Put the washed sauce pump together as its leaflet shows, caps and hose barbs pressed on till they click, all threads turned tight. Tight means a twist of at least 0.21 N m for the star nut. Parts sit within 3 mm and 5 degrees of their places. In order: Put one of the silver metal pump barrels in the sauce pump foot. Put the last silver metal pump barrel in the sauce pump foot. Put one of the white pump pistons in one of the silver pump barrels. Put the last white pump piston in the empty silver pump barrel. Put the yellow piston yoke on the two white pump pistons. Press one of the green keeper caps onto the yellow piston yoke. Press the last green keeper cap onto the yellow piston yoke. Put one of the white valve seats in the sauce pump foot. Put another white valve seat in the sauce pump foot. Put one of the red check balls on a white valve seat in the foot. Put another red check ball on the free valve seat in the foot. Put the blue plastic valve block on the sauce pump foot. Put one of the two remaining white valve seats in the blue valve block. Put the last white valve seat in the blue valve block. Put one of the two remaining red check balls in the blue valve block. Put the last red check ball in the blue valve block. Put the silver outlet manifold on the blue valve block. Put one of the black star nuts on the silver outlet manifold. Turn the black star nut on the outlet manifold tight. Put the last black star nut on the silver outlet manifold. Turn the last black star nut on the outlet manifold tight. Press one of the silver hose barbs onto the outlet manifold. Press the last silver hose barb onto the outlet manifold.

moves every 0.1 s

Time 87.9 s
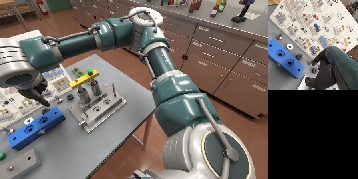C549 R419586317507600505420502560022t515521625i515572626m507543574r490540566l479539560e504539345 E453549

R463523462498496502500
R464523463498496502500e459511485
R463522463499497503500e458510481
R463522463499497503500e461512480
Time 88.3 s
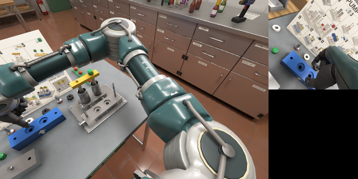C549 R404596303505600503417502555022t515521625i515572626m507543574r490540566l479539560e486544339 E453549

R464523464498496502500
R465522465498496502500
R469519469499497502500
R474516473499498502500
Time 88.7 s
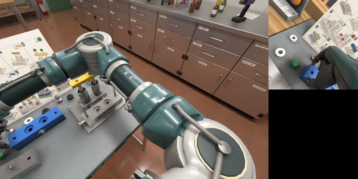C549 R390604289502600501414501551022t515521625i515572626m507543574r490540566l479539560e472549330 E453549

R481512479499498502500
R486509485e487505488
R492505491
R497502496
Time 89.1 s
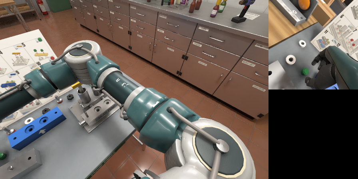C549 R382610281500600500413500549022t515521625i515572626m507543574r490540566l479539560e466552325 E453549

hold
hold
R500499499
R500500499t500502500i500499500
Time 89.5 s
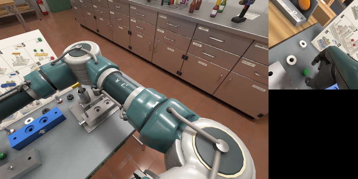C549 R382610281500600500413500549022t515521625i515572626m507543574r490540566l479539560e466553325 E453549

R499505500
R499511502
R500515501
R500516500
